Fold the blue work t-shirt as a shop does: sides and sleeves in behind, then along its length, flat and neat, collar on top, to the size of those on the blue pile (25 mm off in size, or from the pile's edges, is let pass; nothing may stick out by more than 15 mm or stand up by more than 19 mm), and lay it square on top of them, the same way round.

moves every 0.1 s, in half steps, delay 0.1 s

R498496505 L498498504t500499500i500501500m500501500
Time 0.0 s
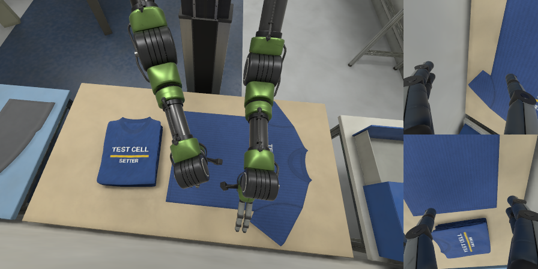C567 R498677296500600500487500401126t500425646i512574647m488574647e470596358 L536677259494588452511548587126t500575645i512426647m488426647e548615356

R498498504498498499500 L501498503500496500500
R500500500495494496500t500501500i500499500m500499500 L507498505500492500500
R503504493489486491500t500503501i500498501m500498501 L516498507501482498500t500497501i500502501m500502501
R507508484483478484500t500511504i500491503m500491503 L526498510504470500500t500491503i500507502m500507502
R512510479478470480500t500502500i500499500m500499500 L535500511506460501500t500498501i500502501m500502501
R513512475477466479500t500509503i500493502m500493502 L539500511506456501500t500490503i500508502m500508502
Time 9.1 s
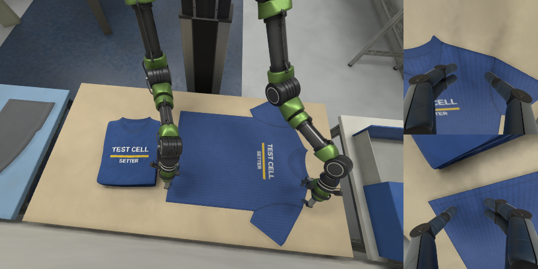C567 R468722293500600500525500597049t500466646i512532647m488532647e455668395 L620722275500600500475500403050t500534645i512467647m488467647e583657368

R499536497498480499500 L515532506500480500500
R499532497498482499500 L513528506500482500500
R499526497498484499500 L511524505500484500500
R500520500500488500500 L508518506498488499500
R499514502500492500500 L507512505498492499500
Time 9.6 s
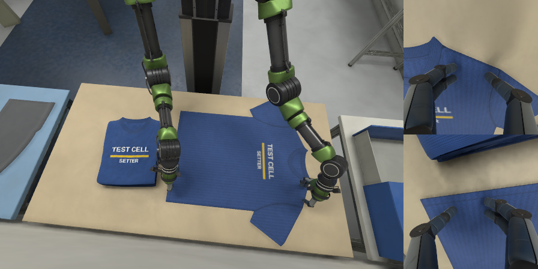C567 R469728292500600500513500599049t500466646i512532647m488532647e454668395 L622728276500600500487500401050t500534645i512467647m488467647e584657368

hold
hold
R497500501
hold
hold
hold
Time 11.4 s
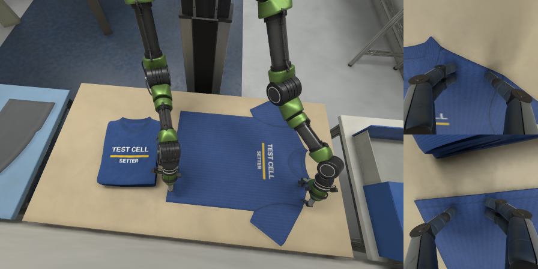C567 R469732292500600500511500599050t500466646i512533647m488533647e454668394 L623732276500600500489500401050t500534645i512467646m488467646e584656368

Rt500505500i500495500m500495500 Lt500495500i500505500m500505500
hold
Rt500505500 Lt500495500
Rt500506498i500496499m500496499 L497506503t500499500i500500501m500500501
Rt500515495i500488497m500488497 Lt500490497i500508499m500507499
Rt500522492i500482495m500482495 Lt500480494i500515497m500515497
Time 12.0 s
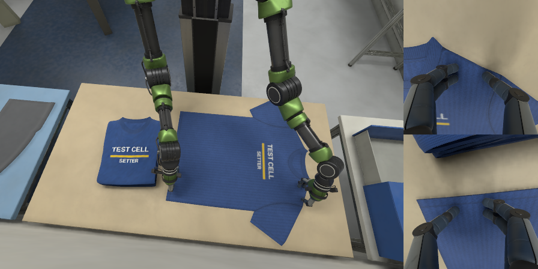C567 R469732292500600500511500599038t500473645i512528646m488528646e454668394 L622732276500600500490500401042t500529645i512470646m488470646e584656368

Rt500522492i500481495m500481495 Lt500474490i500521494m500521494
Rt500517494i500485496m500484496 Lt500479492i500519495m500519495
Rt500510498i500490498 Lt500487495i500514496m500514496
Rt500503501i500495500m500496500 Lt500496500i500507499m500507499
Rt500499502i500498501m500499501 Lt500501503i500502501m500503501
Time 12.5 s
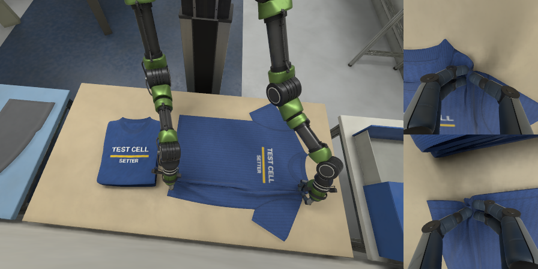C567 R469733292500600500511500599000t500494639i512511643m488511643e454668394 L622733276500600500490500401001t500506638i512489642m488488642e584656368

Rt500497503i500500501m500500501 Lt500503504i500500502m500500502
Rt500503500i500495499m500495499 Lt500495499i500505499m500506499
Rt500507498i500493498m500493498 Lt500488495i500510497m500511497
Rt500513493i500487495m500488495 Lt500485492i500513495m500513495
Rt500515493i500486495m500486495 Lt500485493i500513495m500514495
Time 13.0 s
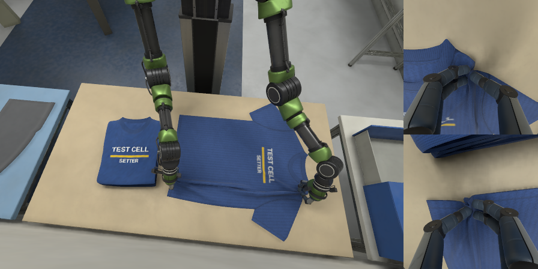C567 R469732292500600500511500599000t500493641i512510644m488510644e454668394 L622732276500600499490499401000t500506641i512490644m488490644e584656368

Rt500515492i500486494 Lt500485492i500513494
Li500514494m500514494
Rt500516492i500485494m500486494 Lt500485492
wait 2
Ri500485493m500485494
hold
Rt500517491
R497498501500498500500m500485493 L498498504500502500500
R497494501 L498492504
R497486501498500499500 L499486502m500514494
R497476501i500484493 L499476502
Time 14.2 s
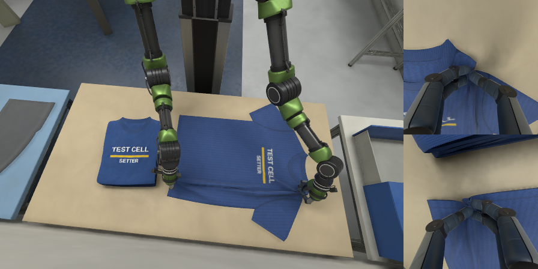C567 R469732292500600500511500599000t500496641i512509645m488506644e454668395 L622732276500600500489500401000t500506641i512491644m488490644e584657368

R497468501496502500500 L500466500498500499500m500514494
R496458500t500513493m500489495 L498456499496500500500t500485492
R496450498495502502500 L499446497494500499500m500514494
R495440496493502501500t500513493i500485493 L498438495493500501500t500485492i500513494
R496434494493502501500m500489495 L500432491493500501500
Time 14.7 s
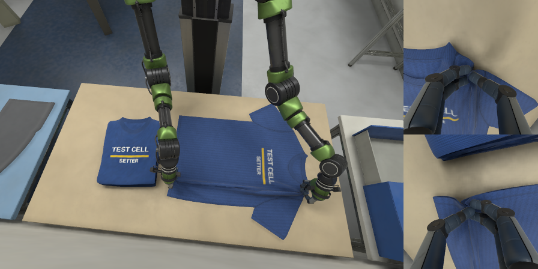C567 R468725292500600497512503599000t500499640i512507645m488504643e454669396 L622725275500600498489498401000t500505641i512492644m488491644e583658370

R495426491491504500500i500484492 L499426488491500500500
R496420489491504500500t500514492m500488494 L499420487491502500500i500514494
R495418487491504500500 L498416486491502500500
R495416487491504500500 L498414484491500500500
R496416485493504501500t500513493 L497412483491500500500t500484492
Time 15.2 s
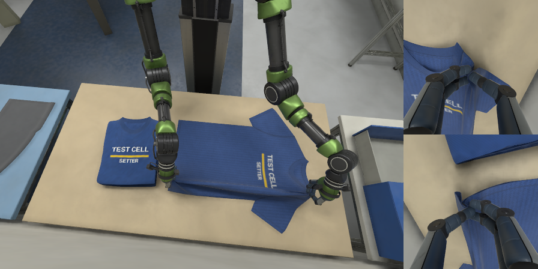C567 R468710289499600491514509599000t500499640i512507645m488503643e454668395 L622710273499600492488492401000t500505641i512492644m488491644e583659371

R496414485492504503500 L496414481491500500500
R495414482490504502500i500484492 L496414481490500502500m500515493
R496414481490504502500 L496414479490500502500t500484491i500515493
R496416481491504500500 L496414479491502500500
R496414479491504500500 L495412476491502500500
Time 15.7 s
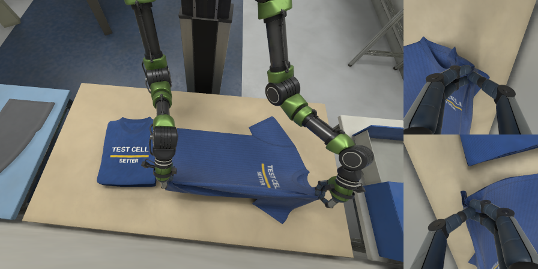C567 R467694285497599485516515598000t500500640i512507645m488503643e455666391 L622694268498599486488485402000t500504641i512492644m488491644e584657368

R496416479491504500500 L495414476491502500500t500484491
R494416478490504502500 L496414474491500500500
R494416478490502502500 L496414474491500500500
R494416478490502502500 L494414473490500502500
R494418478493502501500 L494416473490500502500
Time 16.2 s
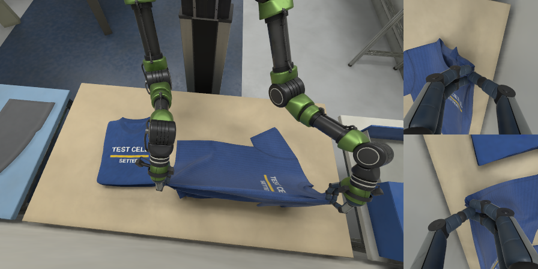C567 R467677280496598479518521596000t500500640i512507645m488503643e456663385 L621678263498598480487480403000t500504641i512492644m488491644e586652363

R494426480493504501500 L495424476
R495438482493504501500 L496436481493500501500
R497454488 L496454485
R499470493 L497470492
hold
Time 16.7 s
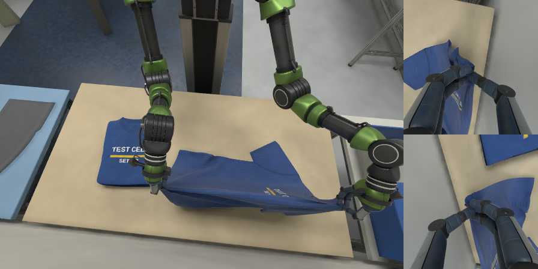C567 R466665276495597475520525595000t500500640i512507645m488503643e457659380 L620665258497597475488475404000t500504641i512492644m488491644e587648360

L497492501
hold
R497498503
hold
hold
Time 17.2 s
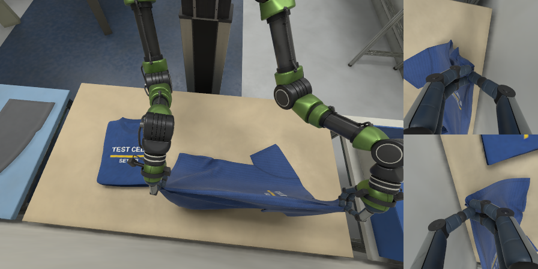C567 R466664276495597475520526595000t500500640i512507645m488503643e458659379 L620664257497597475488475404000t500504641i512492644m488491644e587648359

hold
hold
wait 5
L498496504
R497494501 L499492502
R497490501 L497488501498500499500
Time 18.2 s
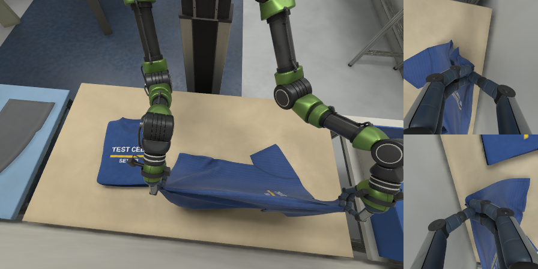C567 R466664276495597475520526595000t500500640i512507645m488503643e458659379 L620664257497597475488475404000t500504641i512492644m488491644e587648359

R497480497497502501500 L499478497
R497470497 L498468495
R497458492496502500500 L497456492496502500500
R496448489496502500500 L496446489
R496434485496502500500 L496432485493502501500
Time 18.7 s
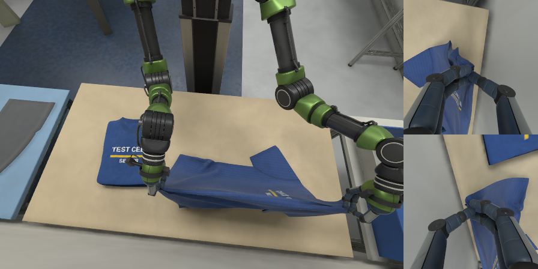C567 R466658274494596473521527594000t500500640i512507645m488503643e458657376 L620658256497596473487473405000t500504641i512492644m488491644e588646357

R495424482495502502500 L495422482
R496416481495504502500 L496414481493500501500
R496414481493504501500 L496414481493500501500
R496412481493504501500 L496412479493502501500
R496412481493504501500 L496412481493502501500
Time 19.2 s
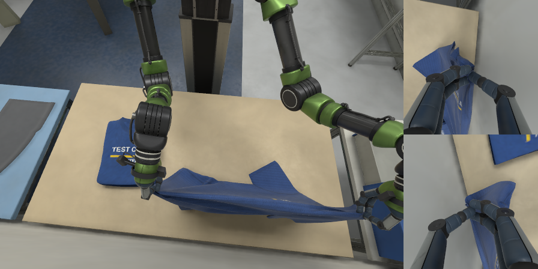C567 R465643270492595470523531592000t500500640i512507645m488503643e460650369 L620643251496595469487469406000t500504641i512492644m488491644e590639352

R496412481493504501500 L496410481494502499500
R496414481493504501500 L494410480493500501500
R496414481493504501500 L494410480493500501500
R496414481493502501500 L496412481493502501500
R496412481493502501500 L496412481493502501500
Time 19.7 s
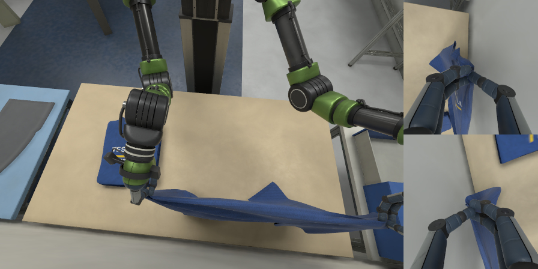C567 R465626265491593466525536590000t500500640i512507645m488503643e462641361 L619626247495594465486465407000t500504641i512492644m488491644e593629346

R496412481493504501500 L496412481491502500500
R496414481493504501500 L496414481
R496418481493504501500 L495416482494500499500
R495424482 L497422483494500499500
R496432485495502502500 L496430485494500499500
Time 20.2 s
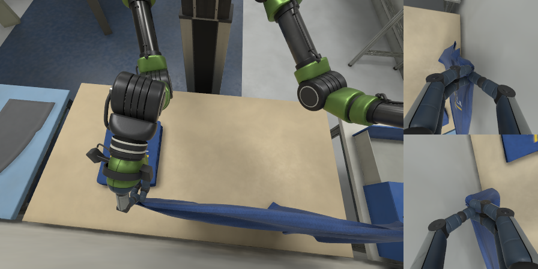C567 R465610260489592462526540588000t500500640i512507645m488503643e463630354 L618610242494592461486461409000t500504641i512492644m488491644e594619341

R494440489495502502500 L497438488
R495448491 L496446489496502500500
R496456494496502500500 L496456494496502500500
R496464494 L495464496
R497476497 L496472498497500501500
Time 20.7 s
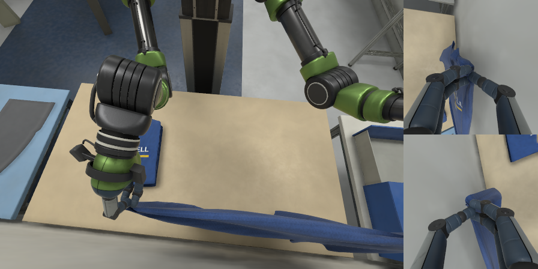C567 R464600258488591460527542587000t500500640i512507645m488503643e464623350 L618600239494591459485458410000t500504641i512492644m488492644e595612339

R496482498 L498478499
hold
R497494503
hold
hold
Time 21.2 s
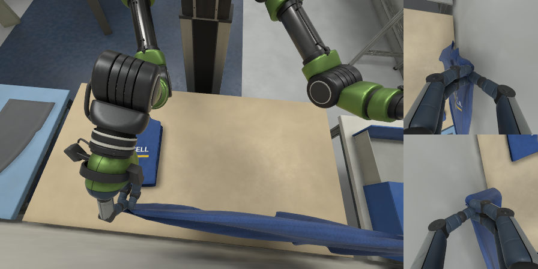C567 R464598257488591459527542587000t500500640i512507645m488503643e464621349 L618598239493591458485458411000t500504641i512492644m488492644e596610338

hold
hold
R496498505
hold
hold
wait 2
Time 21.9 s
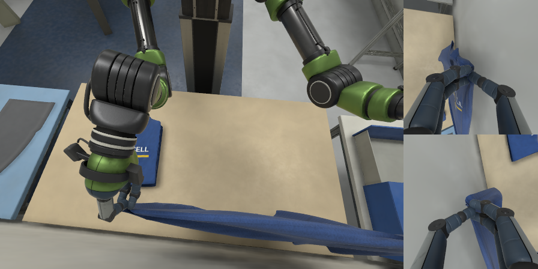C567 R464598257488591459527542587000t500500640i512507645m488503643e464621349 L618598239493591458485458411000t500504641i512492644m488492644e596610338

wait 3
R498500510 L498500510
R498504519 L498504519
R501512531 L500510530
R502518540 L502518540
R503528552502500501500 L503526552
R506536562 L506536562
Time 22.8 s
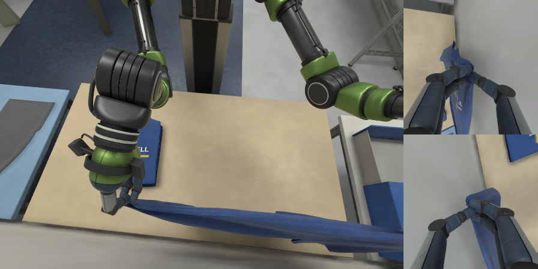C567 R464600261488590459527543586000t500500640i512507645m488503643e465626352 L618600243493590458485457411000t500504641i512492644m488492644e596616341

R505548572504498500500 L505546572503500499500
R506556579 L508554580
R506566590504498500500 L509564589504500500500
R507574597504496500500 L509572598
R509580603505496498500 L507580602504500500500
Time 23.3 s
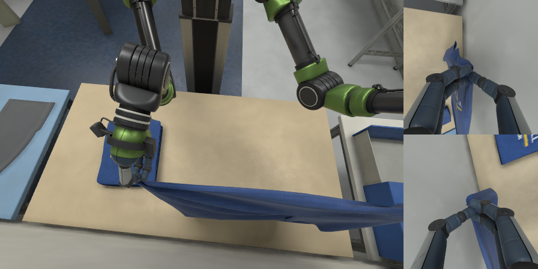C567 R466611276488591461526541588000t500500640i512507645m488503643e465640361 L620610257494591459485459410000t500504641i512492644m488492644e597631349

R508584604 L510584605
R509586603505498498500 L509586603504498500500
R509588603504498500500 L509586603
R508588600506496501500 L508588600504498500500
R509588598 L508588600504500500500
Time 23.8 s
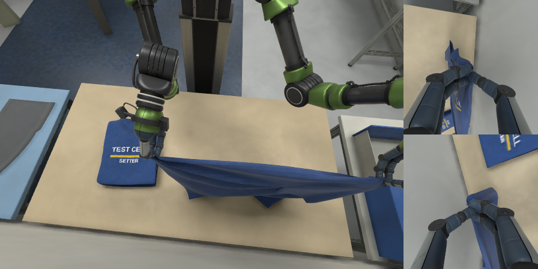C567 R469627295490592463524538589000t500500640i512507645m488503643e464657378 L623627277494592461486460409000t500504641i512492644m488492644e595648364

R510588596505496498500 L507586597504500500500
R508588595505498498500 L508586595504500500500
R508588595505496498500 L509586594504500500500
R507586593507496499500 L509586594
R507586593 L507586593504500500500
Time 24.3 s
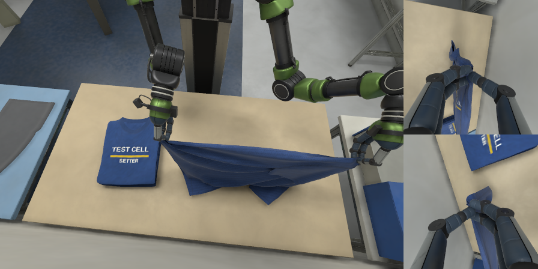C567 R471645314491593466522535591000t500500640i512507645m488503643e460669399 L625645295495593463486463408000t500504641i512492644m488492644e590661381

R508588591504498500500 L508586591
R508588591504498500500 L509588589504498500500
R509588589505496498500 L509588589
R509588589505496498500 L507588588504498500500
R507588588505496498500 L507586588
